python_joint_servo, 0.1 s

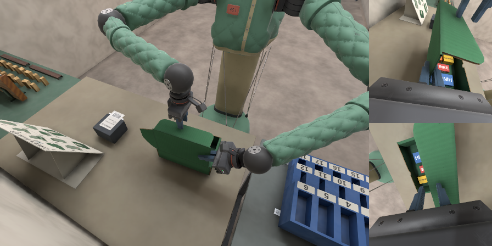R joints 86 29 -88 96 -93 90 -25, 798 -28 246, -2 0 -100, 100 3 -2, 30. L joints 75 43 -93 88 140 -43 104, 853 81 157, 1 -87 -49, -100 -2 1, 7. Torso joints 745. Base. Camera 1186 187 781, -56 -30 -77, -43 90 -3
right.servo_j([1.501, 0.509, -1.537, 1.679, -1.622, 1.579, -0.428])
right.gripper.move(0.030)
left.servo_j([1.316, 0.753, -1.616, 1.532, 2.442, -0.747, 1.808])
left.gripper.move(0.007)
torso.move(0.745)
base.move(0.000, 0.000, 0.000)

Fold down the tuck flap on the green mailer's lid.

right.servo_j([1.533, 0.490, -1.516, 1.615, -1.592, 1.613, -0.472])
left.servo_j([1.319, 0.752, -1.625, 1.532, 2.435, -0.745, 1.818])
left.gripper.move(0.000)
